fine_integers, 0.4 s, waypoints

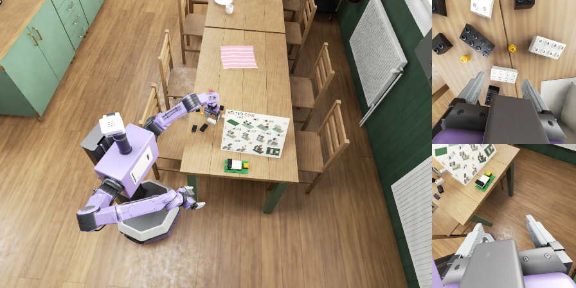R 505 -70 1091, 31 57 -76, 88 -48 0, 94. L 281 644 804, 0 0 -100, 100 -7 0, 83. Base. Camera 772 -557 2431, -19 51 -84, 91 40 4
50538,-7039,109114,-22861,-13564,-8362,9400,28096,64409,80415,22966,21420,53,8329,0,0,0

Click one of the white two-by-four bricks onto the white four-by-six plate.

50558,-7049,109125,-22862,-13566,-8367,9400,28145,64295,76959,22778,21619,48,7829,7,0,4
